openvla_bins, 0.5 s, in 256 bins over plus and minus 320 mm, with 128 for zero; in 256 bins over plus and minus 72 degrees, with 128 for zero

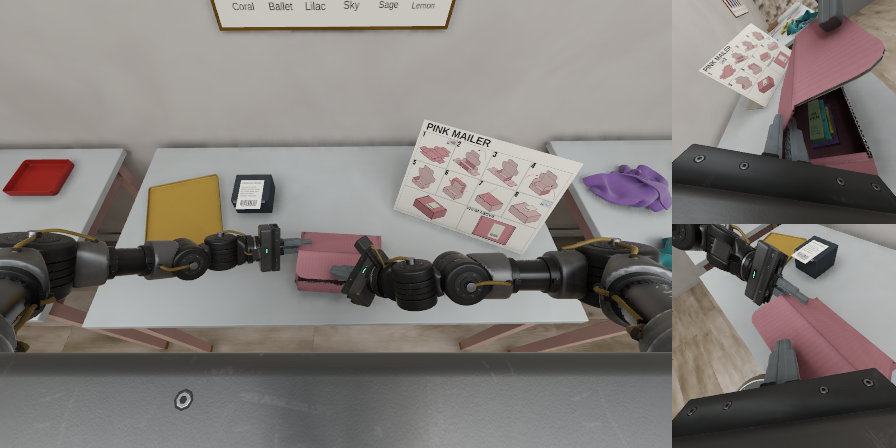R 1 108 670, -65 1 76, 50 -75 45, 0. L -78 54 766, 92 -5 38, -6 96 27, 6. Base. Head 0 59. Camera 830, 0 -52 -86

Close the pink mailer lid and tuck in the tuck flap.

123 132 148 119 155 156 1 128 131 129 137 128 127 1 128 128 128 128 128
